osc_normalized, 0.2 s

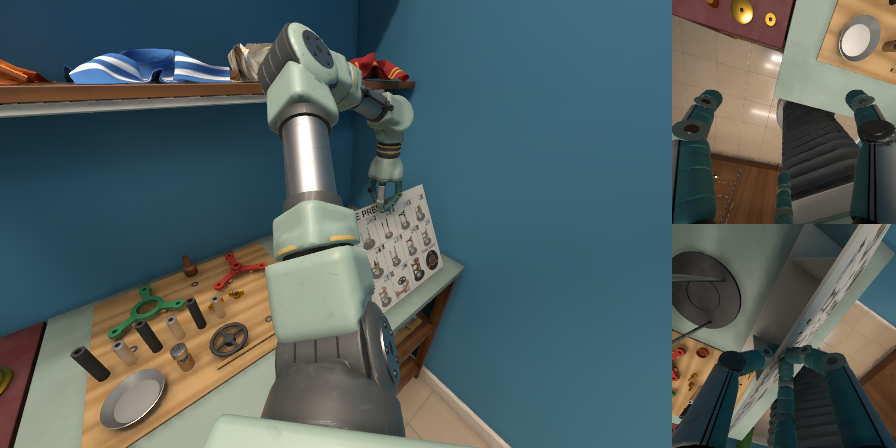R -37 -696 254, -1 0 -100, -70 71 1, 3, tips 0 -12 146, 6 6 144, -5 6 144. L 452 -29 272, 0 0 -100, 0 -100 0, 142, tips 0 82 147, 71 -41 147, -71 -41 147. Base. Head -84 32. Camera 34 -92 571, 9 -84 -53, -99 -10 0

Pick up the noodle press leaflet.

[-0.049, 0.044, 0.037, 0.000, 0.000, 0.000, 1.00, 0.000, 0.000, 0.000, 0.000, 0.000, 0.000, 0.000, 0.000, 0.000, 0.002, -0.001, 0.000, 0.000, 0.000, 0.000, -1.00, 0.000, 0.000, 0.000, 0.000, 0.000, 0.000, 0.000, 0.000, 0.000, 0.000, 0.000, 0.000, 0.000, 0.000]
